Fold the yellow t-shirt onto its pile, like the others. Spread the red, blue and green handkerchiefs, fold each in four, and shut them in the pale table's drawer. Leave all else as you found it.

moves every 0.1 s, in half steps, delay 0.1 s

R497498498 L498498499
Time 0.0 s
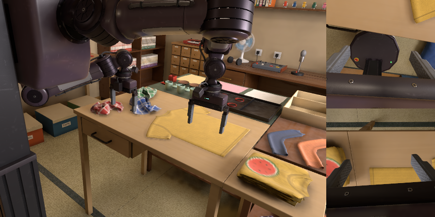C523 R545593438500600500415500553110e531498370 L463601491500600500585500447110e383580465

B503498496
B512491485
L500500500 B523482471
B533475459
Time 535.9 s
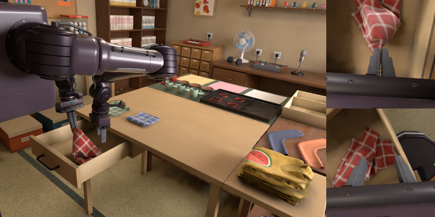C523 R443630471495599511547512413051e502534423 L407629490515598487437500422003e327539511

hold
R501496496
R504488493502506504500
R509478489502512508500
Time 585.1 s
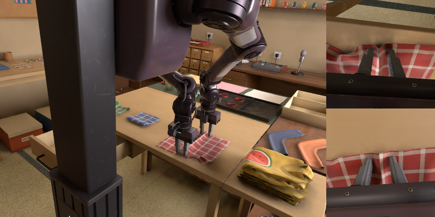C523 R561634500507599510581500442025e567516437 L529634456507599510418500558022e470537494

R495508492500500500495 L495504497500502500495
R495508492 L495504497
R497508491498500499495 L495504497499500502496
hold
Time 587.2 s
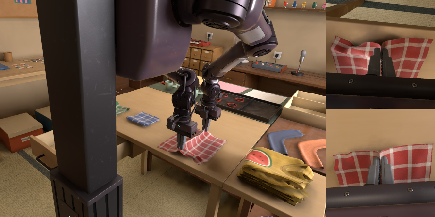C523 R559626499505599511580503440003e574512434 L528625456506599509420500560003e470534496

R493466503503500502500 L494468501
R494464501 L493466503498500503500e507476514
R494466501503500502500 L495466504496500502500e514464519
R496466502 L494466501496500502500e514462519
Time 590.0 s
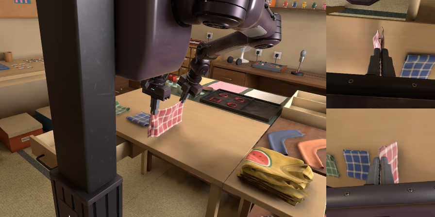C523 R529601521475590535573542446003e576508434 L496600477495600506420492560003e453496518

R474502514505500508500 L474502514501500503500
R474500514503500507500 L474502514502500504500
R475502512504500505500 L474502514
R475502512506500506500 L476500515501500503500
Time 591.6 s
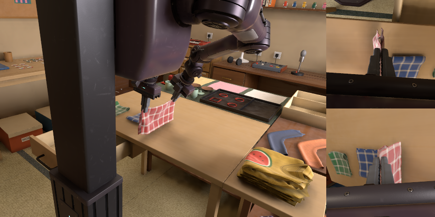C523 R520602527468586539569550448003e571512436 L487601483491599507420489560003e444495519

hold
hold
hold
hold
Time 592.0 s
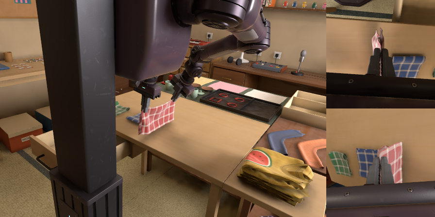C523 R520602527468586539569550448003e571512436 L487601483491599507420489560003e444495519

hold
hold
hold
hold
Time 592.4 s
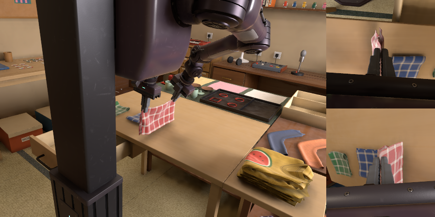C523 R520602527468586539569550448003e571512436 L487601483491599507420489560003e444495519

hold
hold
R506502494 L505504492
R511506490 L510512488501500503500
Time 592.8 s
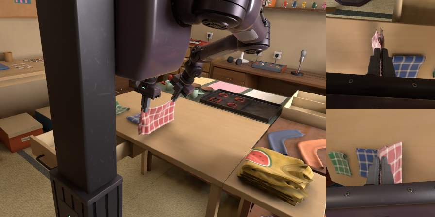C523 R520603527468586539569550448003e571512436 L488602483491599507420489560003e445495519

R513508487 L513514487
R514508485500498500500 L514514485502500501500
R518512483 L515516484503500502500
R519516481499498502500 L518516480
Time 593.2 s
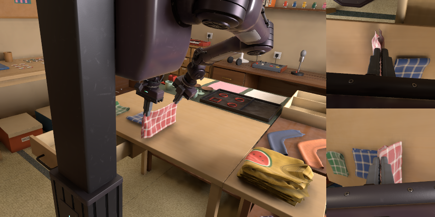C523 R523605524468586539570549448003e573513434 L491605480489599508421487559003e452499517

R520518480497498501500 L521516478502500504500
R523516479e506500494 L523518479504500505500
R522516476497500501500e507500497 L521518478
R521518478497498501500 L521518478503500502500
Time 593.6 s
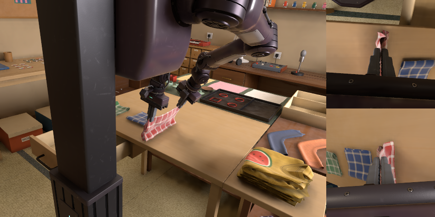C523 R528610520467587536570549448003e575513432 L496610476487599509421484559003e462503515

R519520479496498499500 L519520479503500502500
R519520479496498499500 L518522480504500505500
R519522479497498498500 L518522480
R519522479497500498500 L520522480503500502500
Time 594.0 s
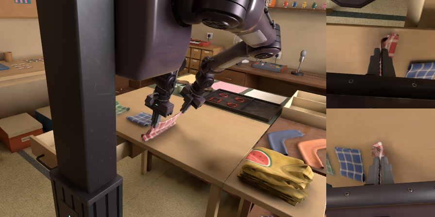C523 R533615516467588533571546447003e577515431 L500615472484598512422480559003e470508510

R518522480494500498500 L519522481503500502500
R518522480494498498500 L518522480502500504500
R516520482497498498500 L515522481502500504500
R516520482497498498500 L513520484
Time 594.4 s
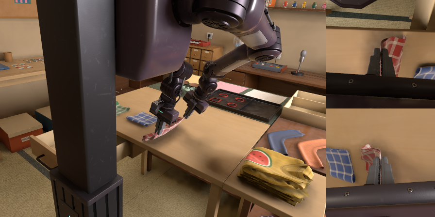C523 R537620512468590530572544446003e577516430 L504620468481597514422477558003e477513505

R515520481496498499500 L513520484
R514520483496500499500 L515520484
R514520483497500498500 L515520484502500501500
R513520484497498498500 L513520484
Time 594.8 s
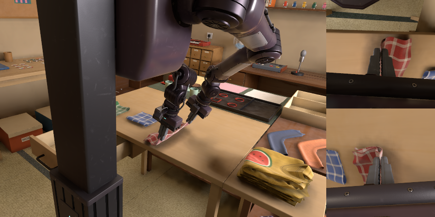C523 R540625508468591527573541446003e576518429 L508625465481597514422476558003e481517501

R511516486 L509516487502500501500
R508512488497500498500 L506514487
R506512487497500498500 L507512490502500501500
R505512489497500498500 L507512490
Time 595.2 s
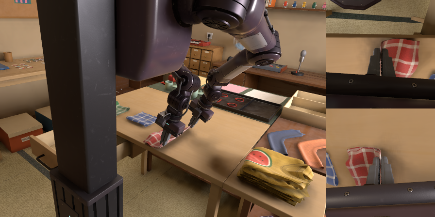C523 R542628506469592524574539445003e576519429 L510628462480597515422475558003e484519497

R507512490497500498500 L506512487
R505510489 L507512490502500501500
R503506492498498499500
L499500497
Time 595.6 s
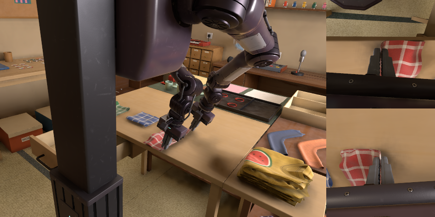C523 R544631504470593522575537445003e575520429 L511631460479596516423474558003e486521494

R498496499500500500500
hold
R498498499
hold
hold
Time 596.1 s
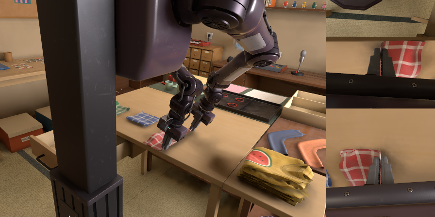C523 R544631504470593522574537445003e575520429 L511631460479596516423474558003e486521494

hold
R495498492 L495500492
R493500486 L492500487
R491500485 L491500485498500499500
R491500485 L491502485
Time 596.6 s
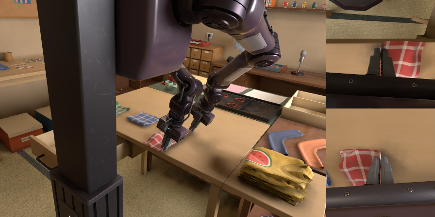C523 R543631503470593522575537445003e576520428 L510631459479597515423474558003e486522494

R491500485 L493502486
R491500485 L493500486
R491500485 L493500486
R494502484 L491500485498500499500
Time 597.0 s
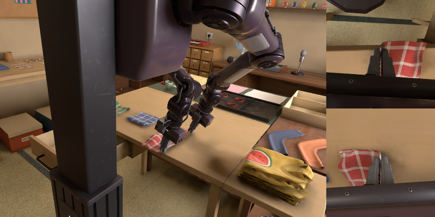C523 R541631500470593522574537445003e578520426 L509631456479597515422475558003e486523493

R491502485 L491500485
R493500486500500500517 L493502486498500499517
R495498490 L495500490
L499500494
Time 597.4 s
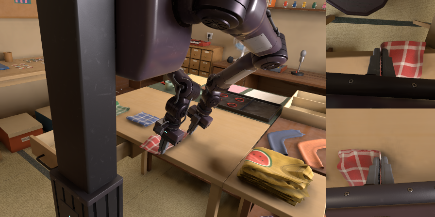C523 R540632497470593522574537445003e580520424 L508632453480597514422476558003e486524493

R499498497 L502500497
R502498497 L502498497501500498500
R507498493498500496500 L506498494498500496500
R512498489497500493500 L511498490495500492500
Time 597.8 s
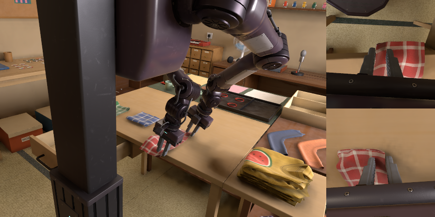C523 R541632496470593522574537445020e580520424 L508632452481597514422476558020e486524492

R512498489495500492500 L512498489494500491500
R513498487493500493500 L512498489494500491500
R512498489494500494500 L512498489494500491500
R513496487495502492500 L510496488494500491500
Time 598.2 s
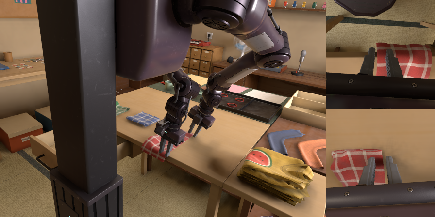C523 R544632494475595518576531443020e580519425 L511632450487599509421484559020e484524494

R518482483492504490500 L503482488499494487500
R521468478490506489500 L493468488501486484500
R523462479489508491500 L489464488502482482500
R521464478491508492500 L489466488504484483500
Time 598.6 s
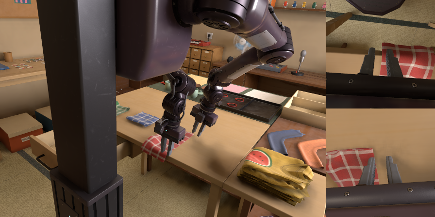C523 R549627490483598513576522439020e583514424 L512627447497600508416493553020e480522498

R513478487494506494500 L493478493502490489500
R503492495
hold
hold
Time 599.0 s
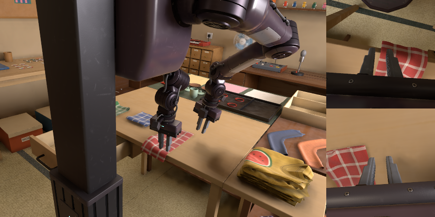C523 R551623488486598510574517435020e584512424 L511623446503600509412498548020e479522500

hold
hold
L497500498
R497498498
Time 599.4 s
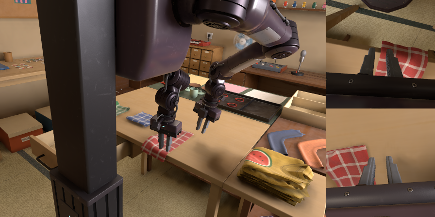C523 R551623488486598510574517436020e584512424 L511623446503600509412498548020e479522500

hold
hold
R502498497500504500500 L491500503499496497500
R503496495500510500500 L484498506497490493500
R504496493500514500500 L483498508495486492500
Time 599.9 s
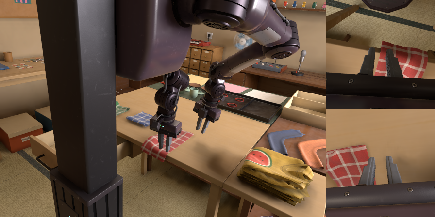C523 R552623488486598511573517434020e585512423 L510623447504600508411500546020e476522502

R504496493501514498500e505496496 L482498510495484490500e463492524
R507496493501514498500 L480500509495484490500e462490525
R507494493500514500500 L480500509495484490500
R508496491500516500500 L482498510495482490500
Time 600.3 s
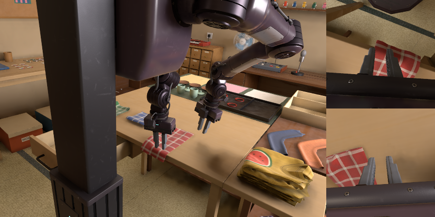C523 R553622486488599512565517426020e587512421 L506623449510599505407508535020e468520507

R508496491500518500500 L482498510493482488500
R508494491500518500500 L481500507494480487500
R508494491501518498500 L481498507494480487500
R509494489501518498500 L480498506493480486500e432498516
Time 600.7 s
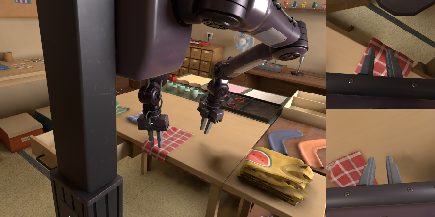C523 R555622485490599514555517418020e589512418 L502623451519598503404518520020e456519511

R509494489498518499503 L482500505493478486504e419506511
R509494489498520499500 L483500504493478486500e419510504
R511494490500520500506 L485500505494478484507e421508501
R512494489500520500500 L484502502494478484500e427508495
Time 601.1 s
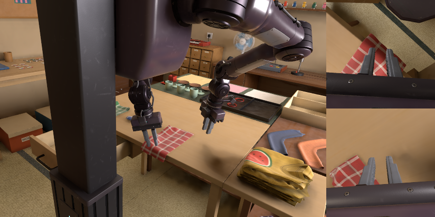C523 R557621483493599515542516411020e591512415 L498623452529596502404529502020e439521512

R512494489501522498507 L484504502495478482510e433506492
R513494487501522498500 L484506499493476481500e439510487
R510494488500522500503 L484506499493476481504e444514483
R512494489500522500500 L484508499495476482500e448520478
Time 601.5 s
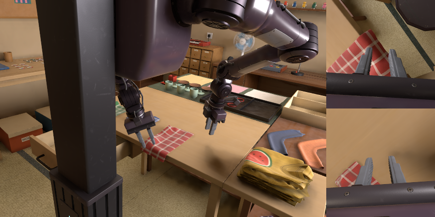C523 R560619481496599516527517405032e593513412 L495624453540591503410540484034e425524509

R510494488500522500500 L486510500495476482503e453524474
R512494489501522498500 L488510500495476482500e458524473
R513494487501522498505 L488510500495476482503e462526470
R512494489500520500500 L491510499495476482500e466526468
